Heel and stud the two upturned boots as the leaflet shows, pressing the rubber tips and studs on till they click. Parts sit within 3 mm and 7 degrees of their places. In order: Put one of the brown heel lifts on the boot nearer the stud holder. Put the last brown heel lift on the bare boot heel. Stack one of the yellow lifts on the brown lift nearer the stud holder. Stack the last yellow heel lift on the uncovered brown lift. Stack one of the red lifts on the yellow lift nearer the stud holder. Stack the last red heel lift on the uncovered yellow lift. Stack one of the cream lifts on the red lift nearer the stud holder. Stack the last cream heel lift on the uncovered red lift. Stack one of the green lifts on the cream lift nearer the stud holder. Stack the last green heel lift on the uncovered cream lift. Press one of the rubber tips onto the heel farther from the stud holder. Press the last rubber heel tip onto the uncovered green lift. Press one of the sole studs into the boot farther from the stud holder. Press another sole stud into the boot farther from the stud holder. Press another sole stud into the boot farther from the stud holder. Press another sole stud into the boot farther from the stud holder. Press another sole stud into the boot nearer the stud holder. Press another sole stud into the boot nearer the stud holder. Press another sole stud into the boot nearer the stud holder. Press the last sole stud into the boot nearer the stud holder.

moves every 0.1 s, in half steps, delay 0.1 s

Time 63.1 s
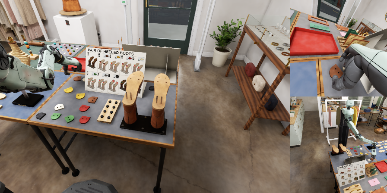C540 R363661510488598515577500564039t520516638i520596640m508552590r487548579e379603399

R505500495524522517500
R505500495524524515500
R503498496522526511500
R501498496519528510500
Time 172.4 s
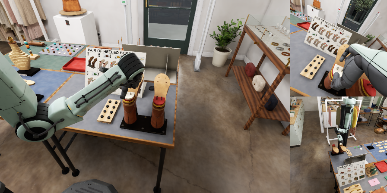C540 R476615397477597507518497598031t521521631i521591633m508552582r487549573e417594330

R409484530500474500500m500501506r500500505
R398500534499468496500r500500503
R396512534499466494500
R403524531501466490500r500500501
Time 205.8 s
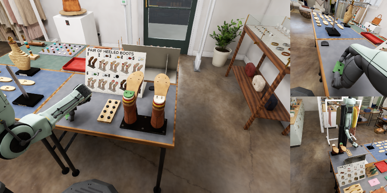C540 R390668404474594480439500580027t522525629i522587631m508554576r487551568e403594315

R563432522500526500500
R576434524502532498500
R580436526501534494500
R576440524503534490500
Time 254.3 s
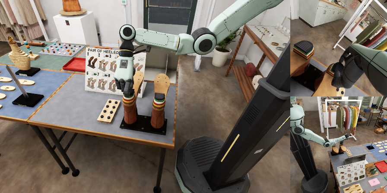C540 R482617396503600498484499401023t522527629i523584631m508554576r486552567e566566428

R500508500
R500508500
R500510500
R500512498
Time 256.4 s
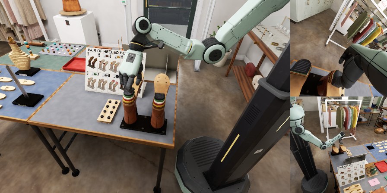C540 R490606391500600500458500409016t522530628i523578630m508553588r487548579e578576425

R565468489500532500500t500504501i500499501r500500501
R565468485502534498500
R565468485502532498500t500503500
R565468485500530498500t500502499i500497499m500500499r500500499
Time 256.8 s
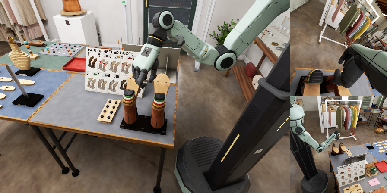C540 R504599388499600500437500423012t522534629i523577631m508552590r487548580e592584423

R559470490500528498500t500499500i500499500m500500499r500501500
R543474492500522498500t500499500m499500500r500500501
R527482494500514498500t500501500i500501500m500500501r500500501
hold
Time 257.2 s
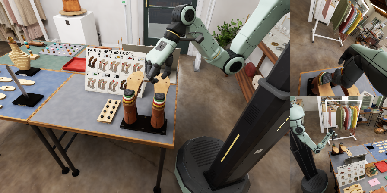C540 R516592386499600499423499436011t522534629i524576631m507552589r487549580e602588421

hold
R498500500
hold
hold
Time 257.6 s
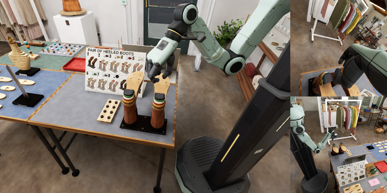C540 R516592386500600499422500437010t523536628i524576630m508552590r487548580e602589421

R502500500 B498500497
B495500494
B492500490
B489500486
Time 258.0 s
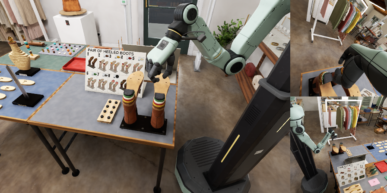C540 R516592386500600499422500438010t523536628i524576630m508552590r487548580e603589420

B486500482
B483500479
R500500500 B481500476
R500500500 B478501473
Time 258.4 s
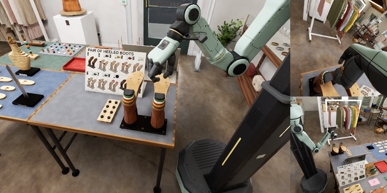C540 R517592387500600499418500442010t523536628i524576630m508552590r487548580e605589417

B475501469
B473501467
B470501464
R500500500 B467501461
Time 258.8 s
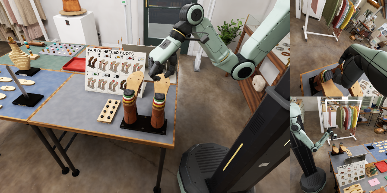C540 R518592388500600499413500451010t523536628i524576630m508552590r487548580e608589410

B465501458
B463502454
B461502451
B459502450
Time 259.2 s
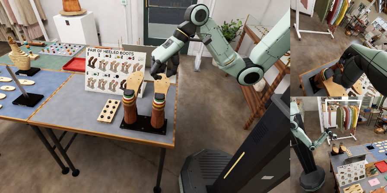C540 R520592390500600500407500463010t523536628i524576630m508552590r487548580e612589399

R500500500 B456502448
B454502445
B453503443
B452503440
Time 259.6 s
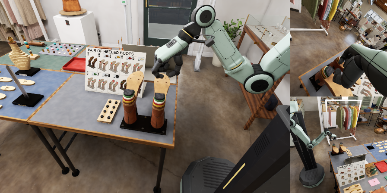C540 R523592391500600499402500479010t523536628i524576630m508552590r487548580e615589385

B450503440
B448503438
B447503436
B446504434
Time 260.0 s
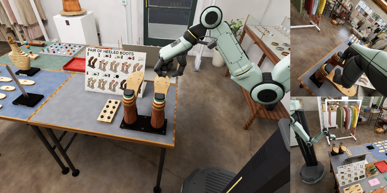C540 R526592392500600499400500498010t523536628i524576630m508552590r487548580e615589369

B445504433
R500500502 B443504433
B443504433
B443504431
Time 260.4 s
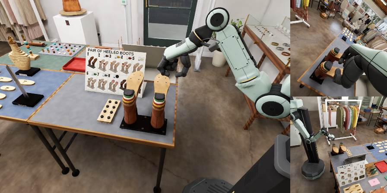C540 R530592393499600500402500519010t523536628i524576630m508552590r487548580e612589352

B442504430
B441504430
B442504430
B442504429
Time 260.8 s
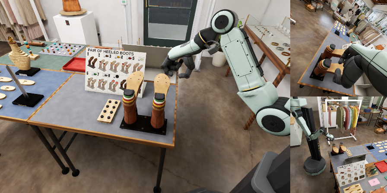C540 R533592392499600500408500540010t523536628i524576630m508552590r487548580e605589334

B442504429
B442505430
B442504431
B443504433
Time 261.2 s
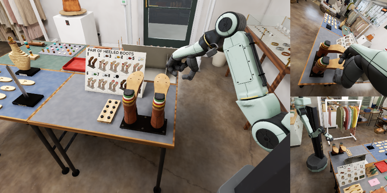C540 R538592391499600500419500559010t523536628i524576630m508552590r487548580e595589318

B444504432
B444504433
B445504435
B447504436
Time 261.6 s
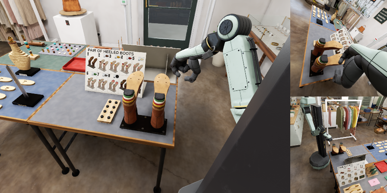C540 R540592389499600500433500575010t523536628i524576630m508552590r487548580e581589306

B448504437
B450504440
B451504443
B453503446
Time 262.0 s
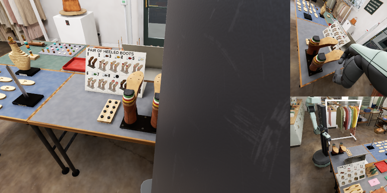C540 R543592386499600500450500587010t523536628i524576630m508552590r487548580e566589297

B454503449
B456503450
B458503453
B461502456
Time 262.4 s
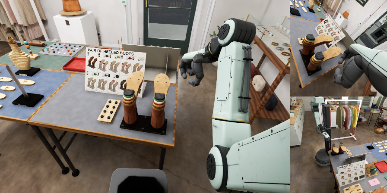C540 R545592384500600500466500594010t523536628i524576630m508552590r487548580e552589292

B463502460
R500500502 B465502462
B467502465
B470501468
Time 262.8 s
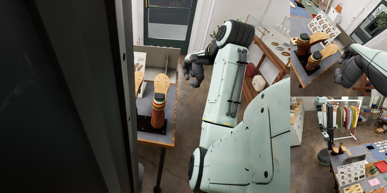C540 R546592382500600500479500598010t523536628i524576630m508552590r487548580e540589290

B472501472
B474501474
B477501477
R500500500 B481501481
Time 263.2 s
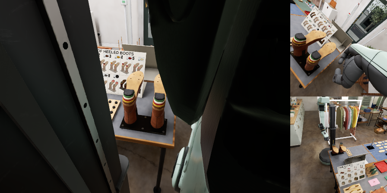C540 R546592380500600500489500599010t523536628i524576630m508552590r487548580e530589289

B483500483
R500500500 B486500485
B488500487
B491500490
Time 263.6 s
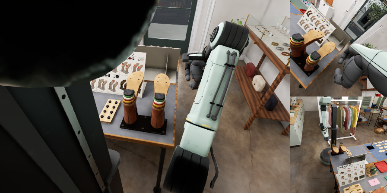C540 R546592380500600500495500600010t523536628i524576630m508552590r487548580e524589290

B494500493
B497500495
B498500496
B493500497
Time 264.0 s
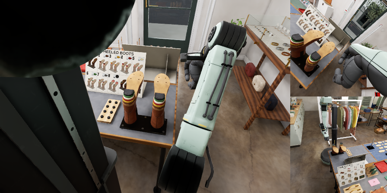C540 R545592380500600500496500600010t523536628i524576630m508552590r487548580e522589290

B485500498
B477500502
B470500504
B463500505
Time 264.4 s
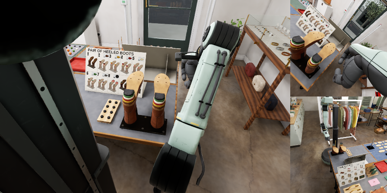C540 R540592382499600500497500600010t523536628i524576630m508552590r487548580e517589292

B457500505
B452499505
B447499504
B443499502
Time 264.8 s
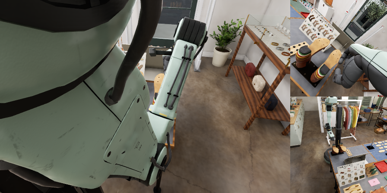C540 R521592389499600500497500600010t523536628i524576630m508552590r487548580e499589299

R496500501 B440499501
B438499501
B438499501
B439499500
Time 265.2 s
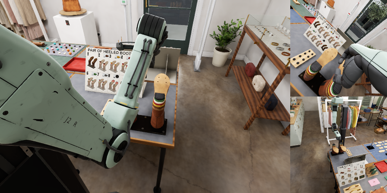C540 R495592399500600500497500600010t523536628i524576630m508552590r487548580e475589308

B439499499
B441499498
B445500498
B450500498
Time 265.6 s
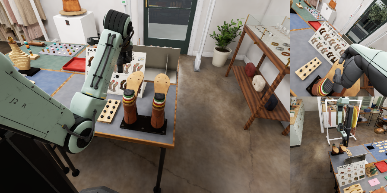C540 R470592409500600500496500600010t523536628i524576630m508552590r487548580e450589318

B454500500
R504500497500500500500 B460500500
B467500500
B474500500
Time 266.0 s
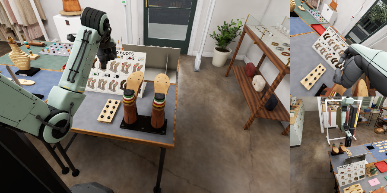C540 R453592415500600500497500600010t523536628i524576630m508552590r487548580e431589325

B481500500
B488500500
hold
hold
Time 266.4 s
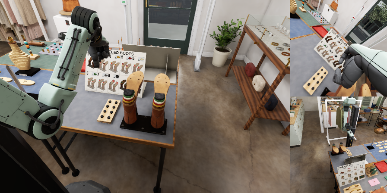C540 R445592418500600500497500600010t523536628i524576630m508552590r487548580e422589328

hold
hold
hold
R499516508500506500500
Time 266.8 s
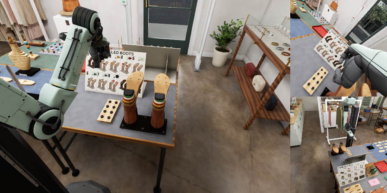C540 R446592418500600500497500600010t523536628i524576630m508552590r487548580e422589328

R500538516500512500500
R499566522500518500500
R499588526500522500500
R500598528502522498500
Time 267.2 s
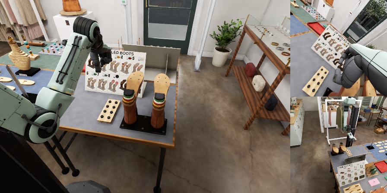C540 R446602421499600499507501600010t523536628i524576630m508552590r487548580e420590326

R500600530502522498500
R500602530502524500500
R502602532502524500500
R498602531502524498500
